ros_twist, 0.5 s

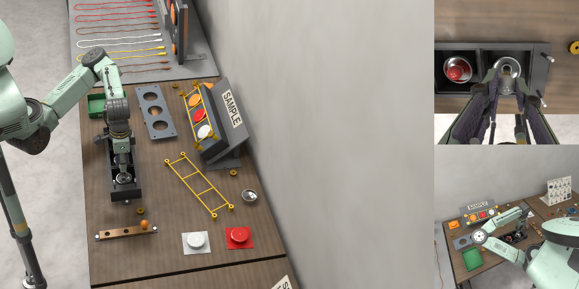R 466 -209 105, 0 0 -100, -35 -94 0, 22. Base. Camera -13 -1382 1423, 43 58 -70, 83 -55 6

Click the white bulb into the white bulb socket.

twist: {linear: {x: 0.000, y: 0.000, z: -0.062}, angular: {x: 0.00, y: 0.00, z: 0.00}}
gripper: {position: 0.014}
cmd_vel: {linear: {x: 0.000, y: 0.000}, angular: {z: 0.000}}
